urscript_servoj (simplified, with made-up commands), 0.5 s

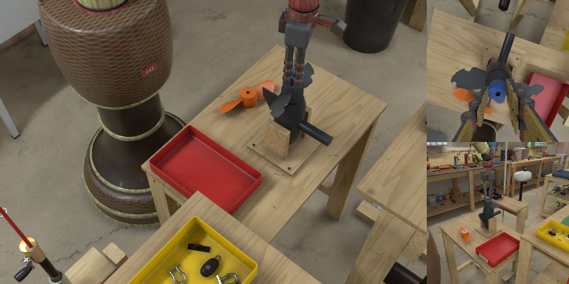R joints -14 27 12 92 0 49 166, 636 148 294, 0 0 -100, 46 -89 0, 32. Torso joints 277. Camera 1144 -528 1162, -46 37 -81, 67 74 -4
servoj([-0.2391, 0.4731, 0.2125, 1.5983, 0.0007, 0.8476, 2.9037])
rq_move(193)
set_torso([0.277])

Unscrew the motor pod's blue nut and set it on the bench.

servoj([-0.2399, 0.4726, 0.2125, 1.5985, -0.0001, 0.8499, 2.9020])
rq_move(255)
